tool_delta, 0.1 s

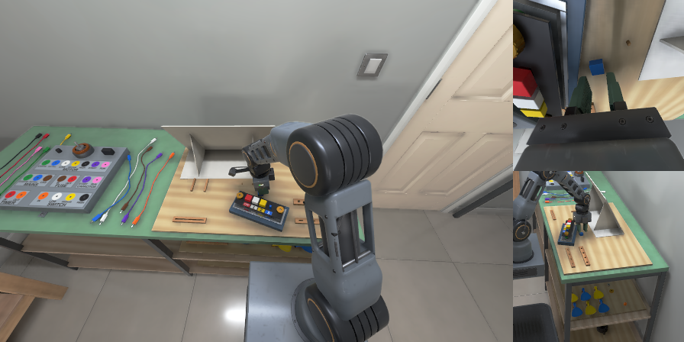R 25 604 421, 13 99 1, -6 0 100, 27. Base. Head 2 50. Camera 661, 0 77 64, 100 0 0

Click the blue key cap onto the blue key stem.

R500500500500500499500 B500500500
